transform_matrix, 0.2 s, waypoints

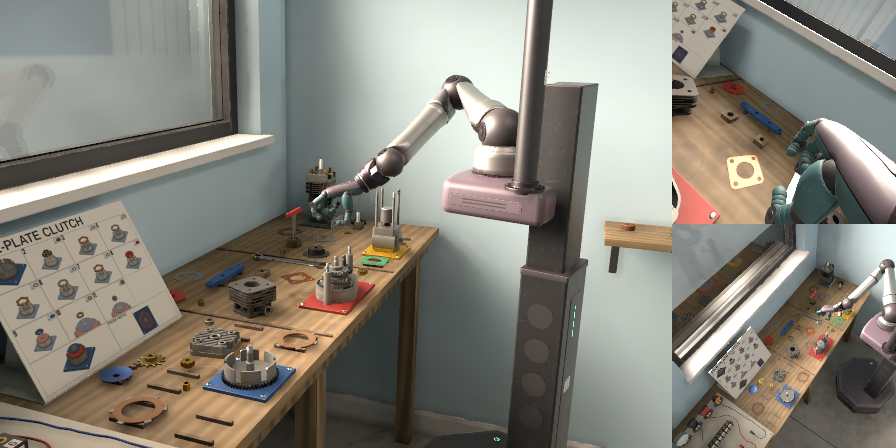R 462 185 144, 12 31 -94, 85 46 25, 24, tips 16 20 106, 16 74 108, 6 43 74, -10 40 66, -22 39 59. Base. Camera -559 1616 618, 55 -79 -26, -82 -57 1
matrix: -0.517 0.848 0.115 0.462 0.831 0.464 0.308 0.185 0.208 0.255 -0.944 0.144; gripper: 0.024; thumb: 0.016 0.020 0.106; index: 0.016 0.074 0.108; middle: 0.006 0.043 0.074; ring: -0.010 0.040 0.066; little: -0.022 0.039 0.059
base: 0.000 0.000 0.000

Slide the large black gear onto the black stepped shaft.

matrix: -0.389 0.859 0.333 0.505 0.919 0.335 0.209 0.123 0.068 0.387 -0.920 0.153; gripper: 0.025; index: 0.017 0.074 0.107; middle: 0.007 0.043 0.075; little: -0.021 0.039 0.059
